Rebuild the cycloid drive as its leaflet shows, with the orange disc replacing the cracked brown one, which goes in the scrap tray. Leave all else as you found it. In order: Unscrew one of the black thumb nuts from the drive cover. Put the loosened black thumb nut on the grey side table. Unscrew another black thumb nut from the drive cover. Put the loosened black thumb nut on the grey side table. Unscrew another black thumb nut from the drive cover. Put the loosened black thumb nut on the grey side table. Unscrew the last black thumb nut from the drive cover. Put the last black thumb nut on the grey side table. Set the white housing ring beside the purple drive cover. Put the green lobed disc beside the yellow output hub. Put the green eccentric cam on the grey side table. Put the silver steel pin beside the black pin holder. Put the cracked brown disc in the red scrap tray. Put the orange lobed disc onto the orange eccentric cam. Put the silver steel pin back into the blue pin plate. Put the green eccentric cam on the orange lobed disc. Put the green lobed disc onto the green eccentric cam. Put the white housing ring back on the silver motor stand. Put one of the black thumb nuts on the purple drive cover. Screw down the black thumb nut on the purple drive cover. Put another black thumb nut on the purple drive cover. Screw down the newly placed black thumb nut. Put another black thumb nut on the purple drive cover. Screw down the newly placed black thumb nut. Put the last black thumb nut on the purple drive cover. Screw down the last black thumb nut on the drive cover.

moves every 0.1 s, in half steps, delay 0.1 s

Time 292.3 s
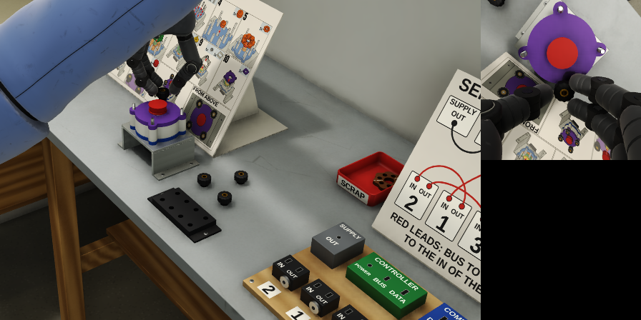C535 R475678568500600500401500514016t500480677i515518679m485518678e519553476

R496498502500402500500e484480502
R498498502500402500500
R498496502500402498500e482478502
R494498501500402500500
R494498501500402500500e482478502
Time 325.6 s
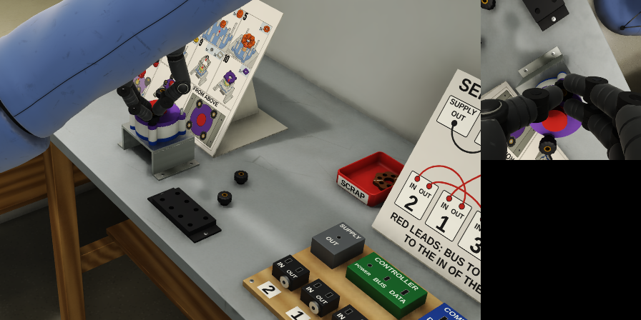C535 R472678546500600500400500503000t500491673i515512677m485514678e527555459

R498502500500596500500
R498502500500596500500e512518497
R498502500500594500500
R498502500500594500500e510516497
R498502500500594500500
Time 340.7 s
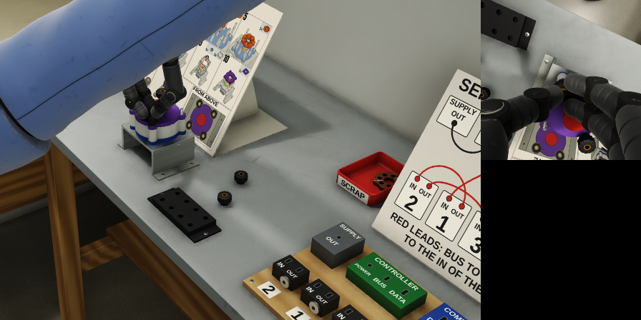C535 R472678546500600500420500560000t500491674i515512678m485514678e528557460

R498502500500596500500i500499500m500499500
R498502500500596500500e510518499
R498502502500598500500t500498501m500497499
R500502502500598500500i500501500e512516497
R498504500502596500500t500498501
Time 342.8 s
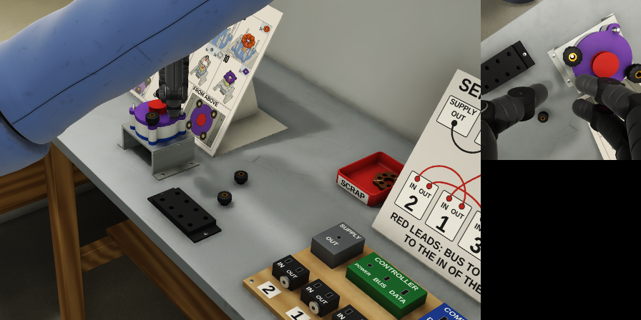C535 R483673544499600500485500599028t500474676i515524678m485524678e529555451

R585538484500428498500e523526462
R582546486500428498500e522530470
R576554485500426498500e521532476
R568560486500424496500e520532484
R552560490500422496500e517528494
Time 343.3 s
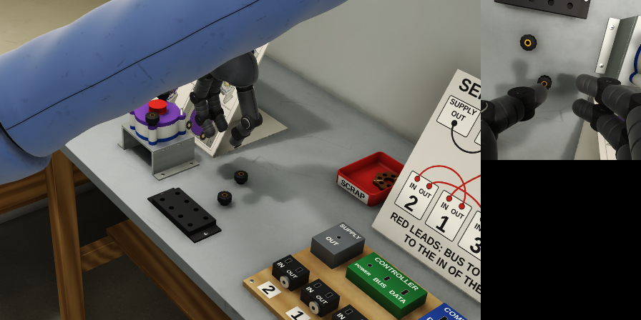C535 R506686539499600500425499566028t500474676i515525678m485524678e534561441

R531558494500422498500
R512548497500434498500e518536504
R502534500502452498500
R498516498502476498500
hold
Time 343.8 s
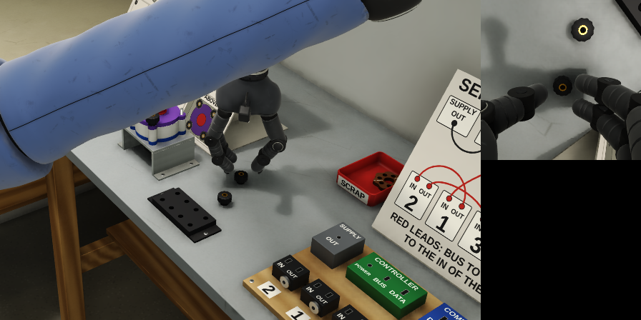C535 R513700538499600500401499514028t500474676i515525678m485524678e538568442

hold
hold
R498514502
R498530502
R498530502
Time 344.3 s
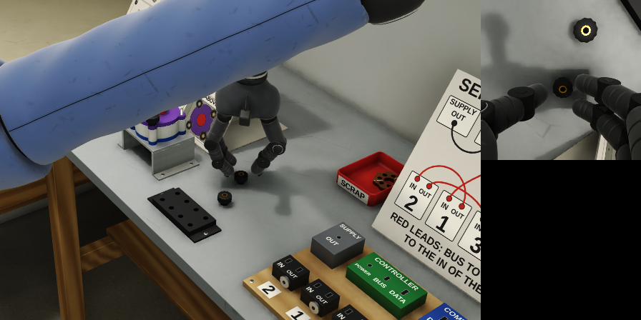C535 R513702538500600500401500513028t500474676i515525678m485524678e539569442

R498518502
R498506500
hold
R496498500
Rt500504500i500497500m500496500
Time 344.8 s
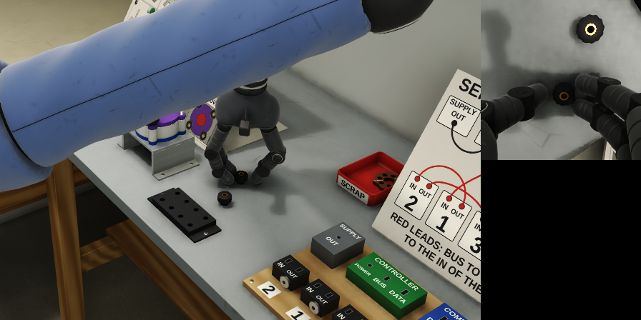C535 R513706538500600500401500513028t500474676i515525678m485524678e540572443

Ri500496500
Rt500504500i500496500m500495500
Rt500504500i500496500m500495500
Rt500504500i500496500
Rt500501500i500499500m500499500
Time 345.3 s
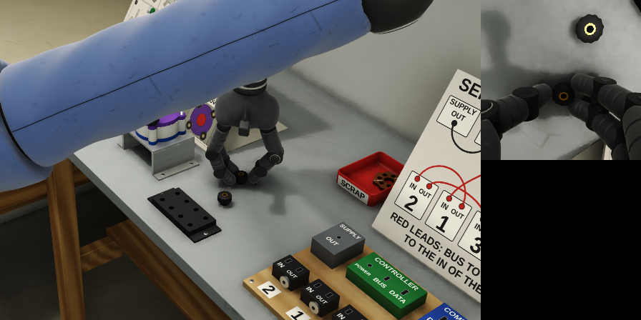C535 R513706538500600500401500513017t500479676i515520678m485518678e540572443

Rt500505498i500496499m500496499
Rt500510496i500493497m500493497
Rt500512495i500491496m500491496
Ri500491497
Rt500511496i500490497m500492498
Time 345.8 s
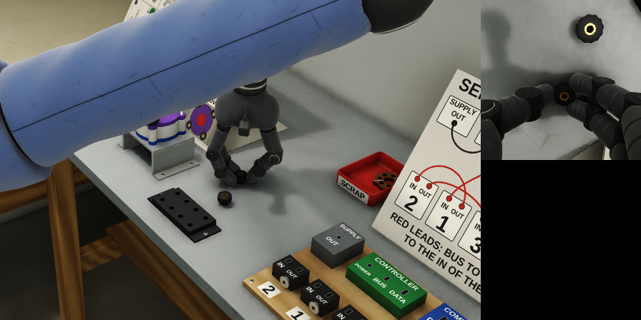C535 R513706538500600500401500513012t500482675i515518677m485516677e540572443

hold
hold
R498488500
R498480500500496500500
R496468500500478500500e490478497
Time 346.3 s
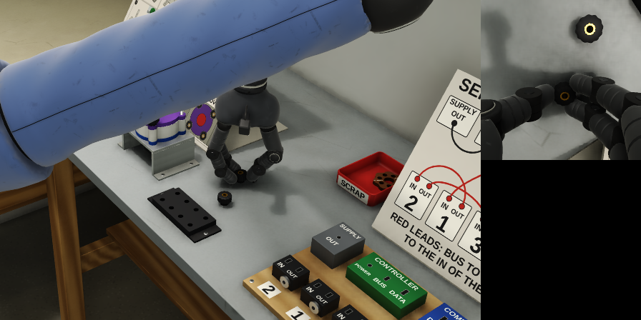C535 R513705538500600501401500513012t500482675i515519678m485515677e540572443

R494458501498456500500
R487442506500442498500
R474428511500436498500
R456416517500434500500e467442508
R434410526498434500500e459434521
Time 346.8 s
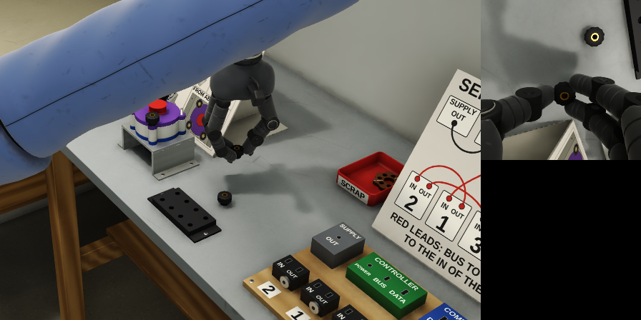C535 R509690540500600501406500466012t500482676i515518678m485515678e535562442

R415416534498432500500e455438535
R404430541500432500500e454446545
R398446544500434500500e455454553
R394458544500434500500e456462561
R390472545500434502500e455470569
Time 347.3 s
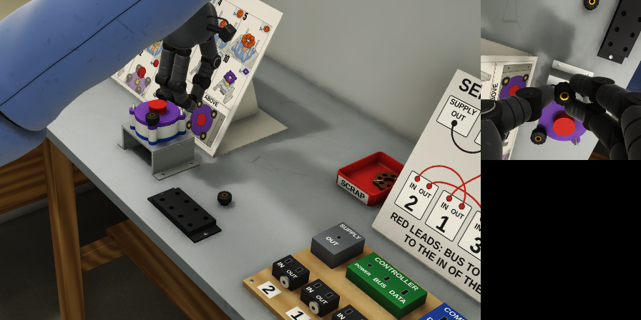C535 R485671550501600500445501416012t500482676i515518678m485515678e522545452

R390488545500434502500e457478573
R409512537500432502500e466492568
R434530526500436502500
R464538516500454502500
R487534505502474500500
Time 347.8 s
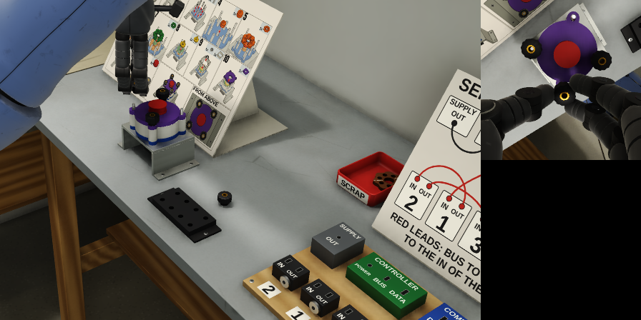C535 R462674560500600499503499400012t500482676i515518678m485515678e510539471

R496520500502488500500
hold
hold
hold
R496502502
R494504501
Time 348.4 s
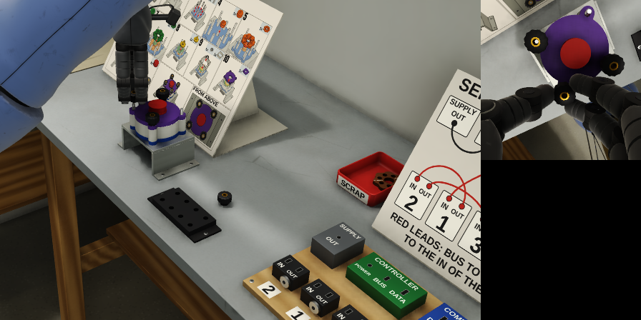C535 R461677560500600500512500401012t500482676i515518678m485515678e511541475

R494506501
R496504500
R498504500
R498504500
hold
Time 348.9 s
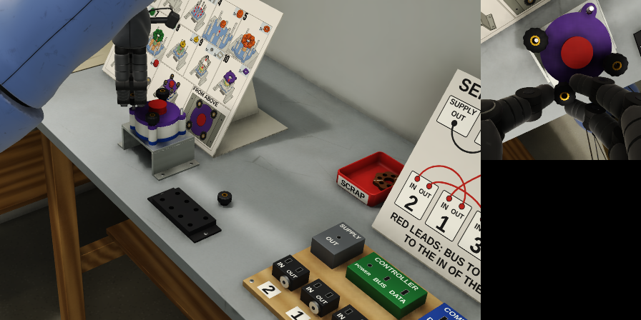C535 R461679560500600500512500401012t500482676i515518678m485515678e511542476

Ri500489496
hold
hold
R498502502
R498504502
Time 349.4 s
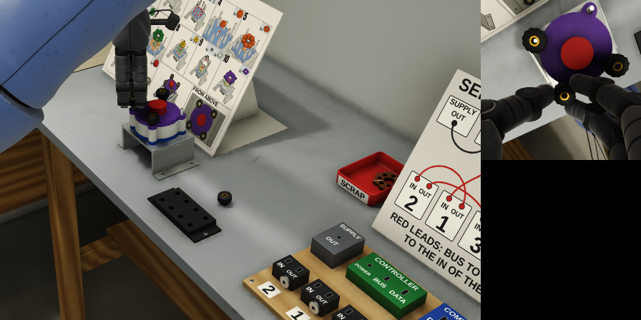C535 R461680560500600500512500401012t500482676i515518678m485515678e511543476

R496504502
R498502500500506500500
R500502500500540500500e510512497
R502500500502574500500
R502498500502588500500e521522496
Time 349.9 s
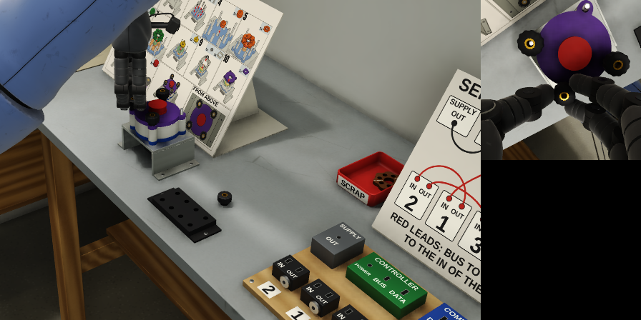C535 R461681560500600500499500400012t500482676i515518677m485515678e512544476

R500498498500592500500
R500498498500592500500e516520500
R500498498500586500500t500508497i500492497m500494498
R498498498500556500500t500503499i500497499m500498499
R498496500500524500500t500499500i500501500m500501500
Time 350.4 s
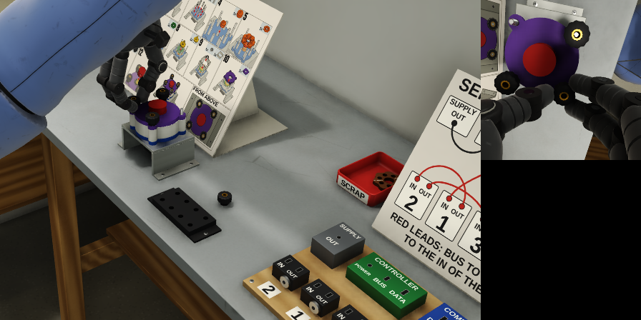C535 R462681560500600500425500434012t500482676i515518677m485515678e517549476

R498490500t500498500i500502500m500502500
R498484500t500501500i500499500m500499500
R498480500
R498484500t500503500i500501500m500501500
R498492500498504500500t500502499i500499499m500498499
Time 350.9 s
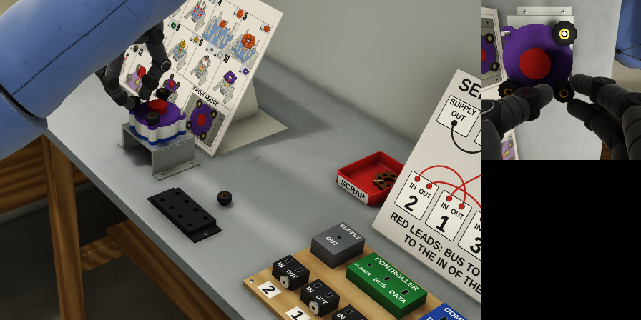C535 R462679559500600501418500443015t500481676i515519678m485517678e517549474

R496500502498506500500t500505498i500495499m500495498
R496502502500506500500t500509497i500492498m500491498
R498500500500512500500t500499501i500497501m500497501e500502498
R498498498500544500500t500499501i500501501m500502501
R498500498500576500500t500502500i500498500m500499500
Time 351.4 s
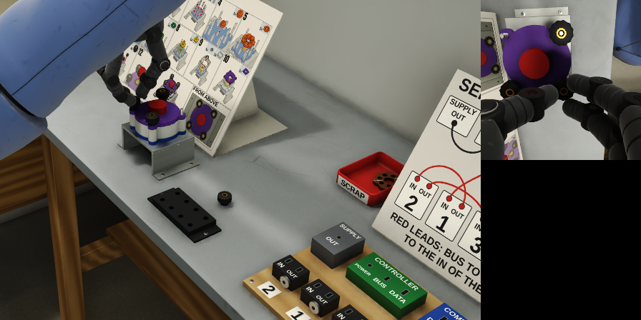C535 R462678560499600500415499448006t500485675i515516677m485513677e517549474

R498502498500592500500t500504499m500498499e516520500
R498500498500594500500m500497499
R496500498500594500500i500498499e514520502
R496502498500594500500i500498499
R496500498500594500500t500503499i500497499m500497499e512522501
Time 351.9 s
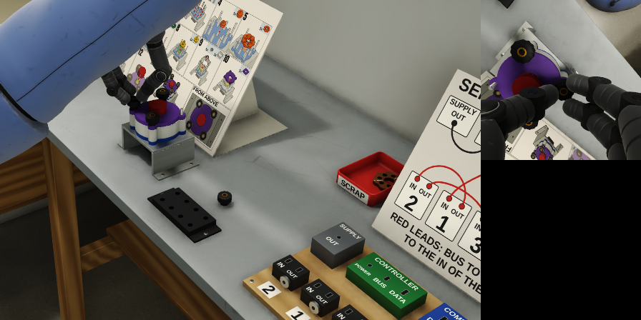C535 R462678559500600500403500526005t500486675i515515677m485513677e520553474

R494500497500594500500t500504499m500497499
R494502497500594500500t500505498i500496499m500496499e512520503
R494502497500596502500t500505498
R494502499500596502500t500506498i500495499m500495499e512520503
R494502499498594500500i500495498m500494498
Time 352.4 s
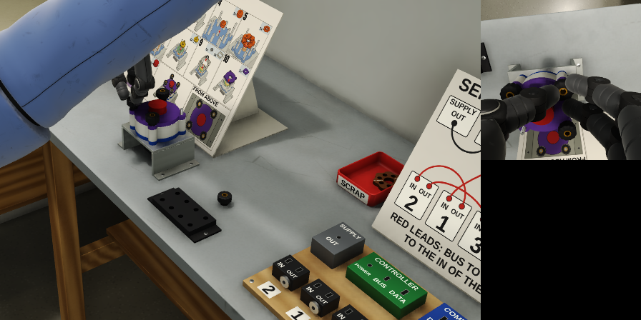C535 R462678558500600501459499591003t500488675i515514677m485513677e523557474

R494502499498594500500t500505498
R494502499500582500500t500504498i500495498m500493497e512522499
R496502500500546500500t500505498i500494498
R496502500500514500500
Rt500506497i500493497m500492496
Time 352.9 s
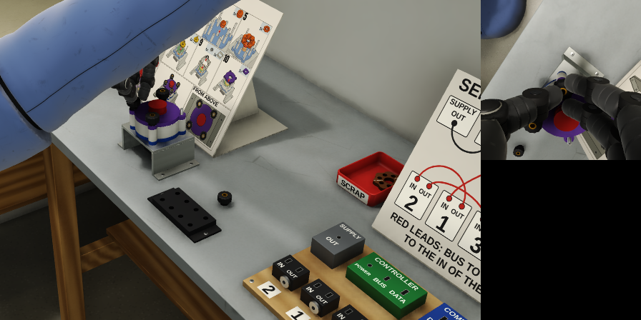C535 R461678558500600500531500595000t500490674i515513677m485512678e524561476

hold
hold
R496498500500498500500t500501499i500497498m500496498
R496496498500484500500t500494502i500502500m500503500
R496496498500448500500t500490503i500505501m500506501e499492494
R498496500500418500500t500489503i500506501m500507501
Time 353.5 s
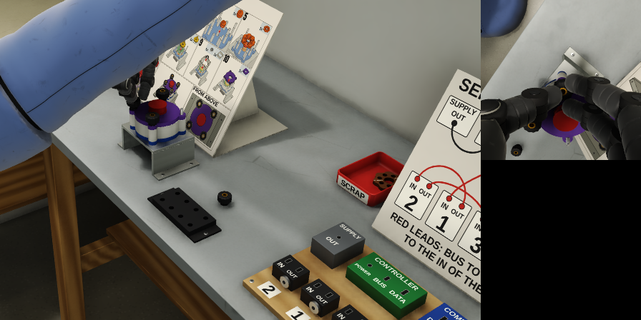C535 R461678558500600500522500598003t500488674i515514677m485513677e524561475

R500498500500408498500i500504501e495486495
R500498500500406500500t500498501m500502500
R500498502500406500500e495486495
R500498502500406500500
R498496502500406498500e492486497
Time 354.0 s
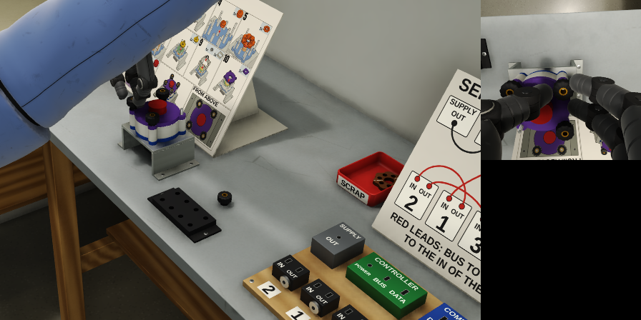C535 R462678558500600500439500579017t500480677i515519678m485519678e522556474

R498498502500406498500
R498498502500406500500e490486497
R500498502500406500500
R500496504500406500500e490484499
R496498503500406500500
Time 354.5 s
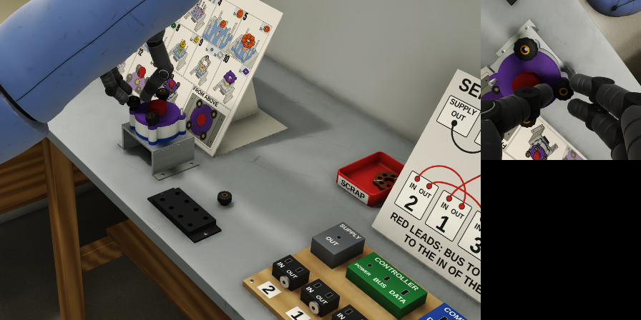C535 R462677559500600500400500502016t500480677i515519678m485519678e519552474

R496498503500406498500e490484501
R496498502502406498500
R496496502500406500500e488482499
R496498502500406500500
R494498503500406500500e486484500
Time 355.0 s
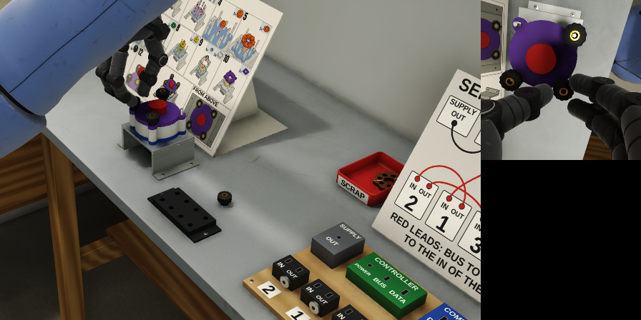C535 R462677560500600500436500423016t500480677i515519678m485519678e515547474

R496498500500406498500
R494496499500404498500e486482498
R494498499500402500500
R496498500500402500500e486482498
R496498500500402500500
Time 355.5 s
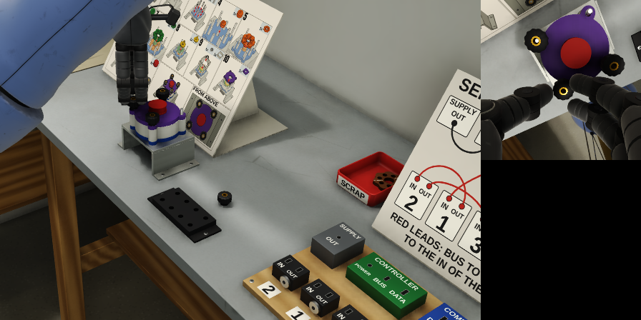C535 R461678560500600499522500402016t500480677i515519678m485519678e511542475

R494498499500402500500e484480498
R494498499500402500500
R496496498500402500500
R496498498500402500500e484482496
R496498498502402500500
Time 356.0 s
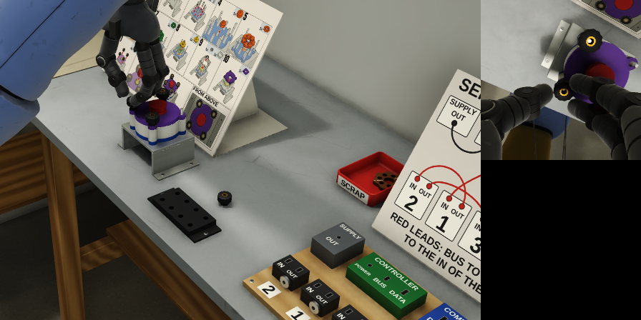C535 R461678559500600499592500460016t500480677i515519678m485519678e506536475

R496496498500404500500e482482498
R497498496500406500500
R498498498500406498500e482482500
R498498498500406500500
R498498498500426500500t500506500i500495500m500495500
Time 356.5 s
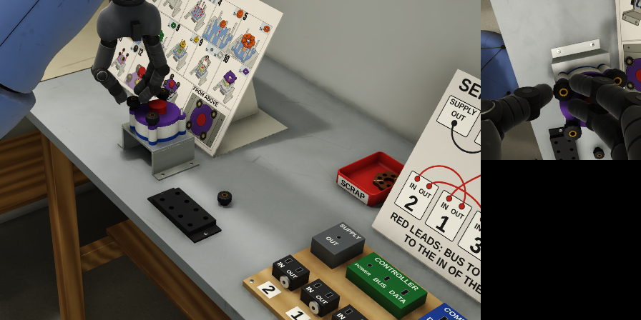C535 R461678559500600500588500548016t500480677i515519678m485519678e500530474

R500500500500466500500
R498502500500496500500i500495500m500495500
R498502502500506500500t500503498i500499499m500499499e500502504
R498500502500524500500t500505497i500498498m500498498
R496500502500560500500i500498499
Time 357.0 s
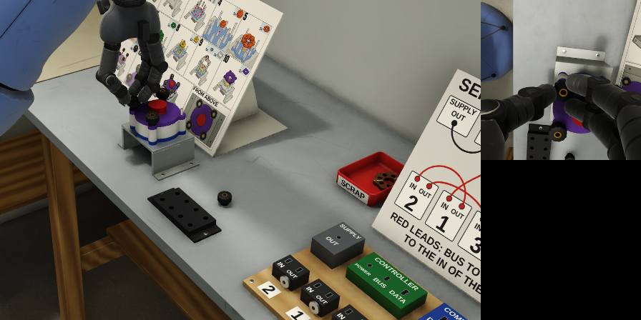C535 R461678559500600500576500564009t500484677i515514678m485515678e498529474

R496500502500588500500t500505498i500497499m500497499e524522503
R498500502500598500500i500498500
R496500502500598500500t500504499m500496499
R496502502500598500500t500504499i500498499e522524505
R498502502500598500500t500504499i500497499m500495499
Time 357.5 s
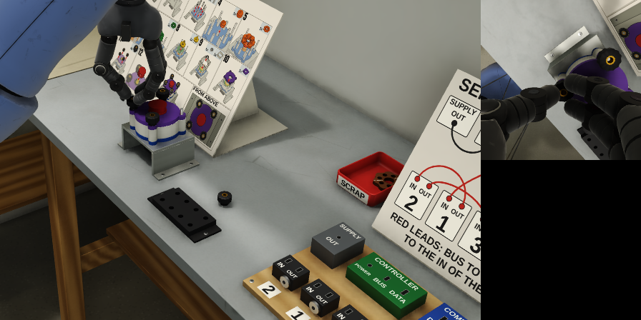C535 R461678559500600500599500488003t500488675i515513677m485515677e504534474

R498502502500600500500t500504499
R498502502500600500500t500505498i500496498m500494498e520524504
R498502502500598500500t500505498i500495498m500493498
R498502502500598500500t500505498
R498502502500598500500i500495498m500492497e520526504
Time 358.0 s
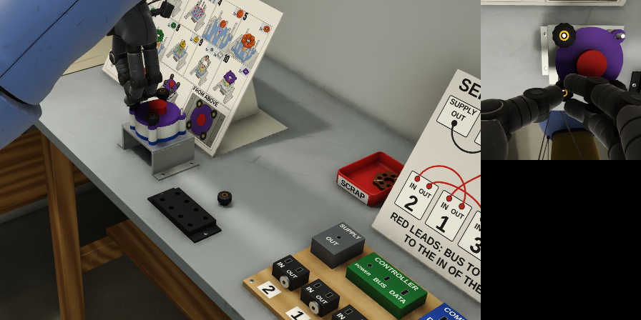C535 R461678560500600500550500414000t500491674i515512677m485515677e508539474

R498502502500598500500t500505498i500494498
R498502502500598500500t500506498m500491497e520524502
R498502502500598502500t500506497i500493497
R498502500500598502500e520526500
R498502500500598500500
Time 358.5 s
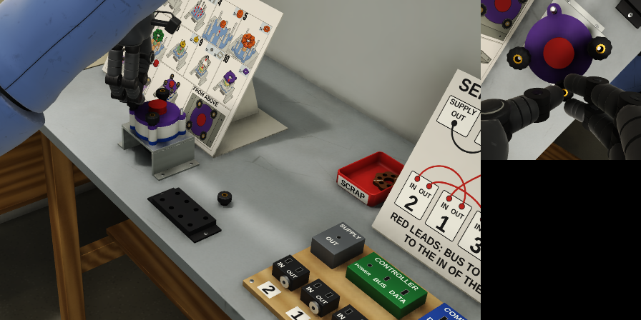C535 R462678560500600500462500408000t500492674i515512677m485515678e513544474

R498502500500600500500e518524502
R498502500500600500500
R498502500500598500500e518526500
R498502500500598500500
R498502500500598500500e518524500
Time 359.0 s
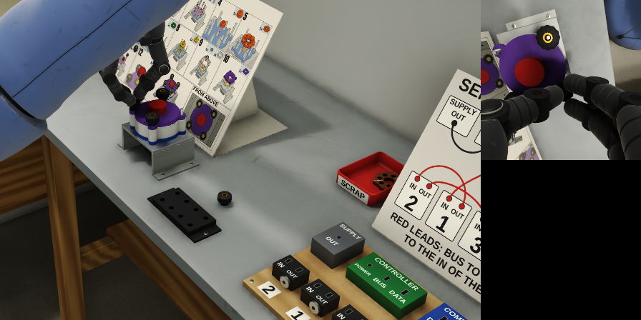C535 R462678559500600500403500474000t500491674i515512677m485515678e517550474

R498502500500598500500
R496502500500596500500e514520502
R498502500500594500500
R496502500500594500500e514522500
R496502500500596500500
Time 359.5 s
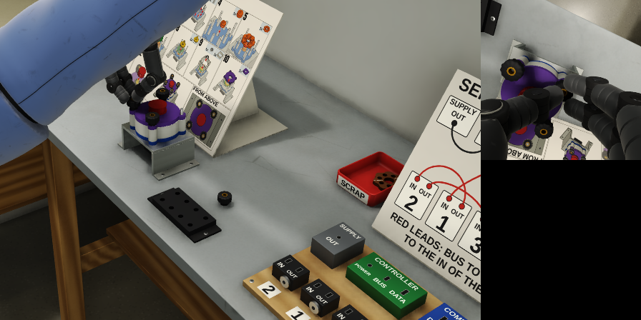C535 R462678558500600500420500560000t500491674i515512677m485514678e521555475

R496502500500596500500e514522502
R496502500500594500500
R496502500500594500500e512520501
R496502500500594500500
R496502500500592500500e512520501
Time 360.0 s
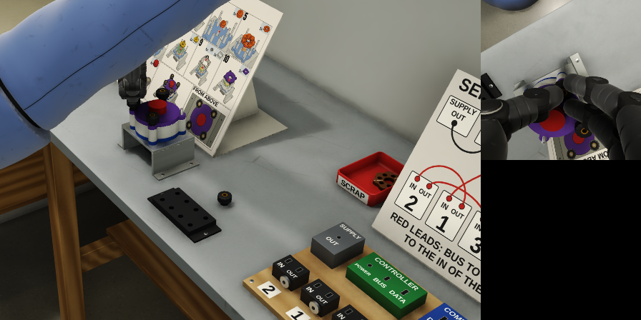C535 R461678558500600500495500600000t500491674i515512677m485514678e523559475

R498502500500564500500
R498502500500526500500
hold
hold
R498500500500498500500t500506498
